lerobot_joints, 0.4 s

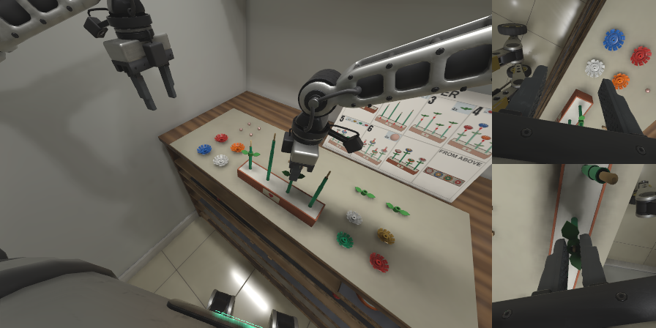R joints 118 12 -124 100 -64 61 162, 411 -31 137, 0 0 -100, -100 0 0, 15. L joints 108 60 -87 95 -79 107 -63, 440 320 281, 0 0 -100, 98 -17 0, 58. Torso joints 436. Base. Camera 117 20 468, 65 17 -74, 26 -97 0
{"right_j1.pos": 118.2, "right_j2.pos": 12.2, "right_j3.pos": -124.4, "right_j4.pos": 99.7, "right_j5.pos": -63.7, "right_j6.pos": 60.8, "right_j7.pos": 162.2, "right_grip.pos": 13, "left_j1.pos": 107.7, "left_j2.pos": 60.0, "left_j3.pos": -87.1, "left_j4.pos": 94.9, "left_j5.pos": -79.1, "left_j6.pos": 107.0, "left_j7.pos": -63.1, "left_grip.pos": 53, "t1.pos": 435.6, "forward.pos": 0.0, "left.pos": 0.0, "turn_left.pos": 0.0}

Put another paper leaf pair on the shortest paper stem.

{"right_j1.pos": 114.9, "right_j2.pos": 10.8, "right_j3.pos": -126.9, "right_j4.pos": 99.3, "right_j5.pos": -67.0, "right_j6.pos": 57.1, "right_j7.pos": 163.6, "right_grip.pos": 9, "left_j1.pos": 107.7, "left_j2.pos": 60.0, "left_j3.pos": -87.1, "left_j4.pos": 94.9, "left_j5.pos": -79.1, "left_j6.pos": 107.0, "left_j7.pos": -63.1, "left_grip.pos": 53, "t1.pos": 435.6, "forward.pos": 0.0, "left.pos": 0.0, "turn_left.pos": 0.0}
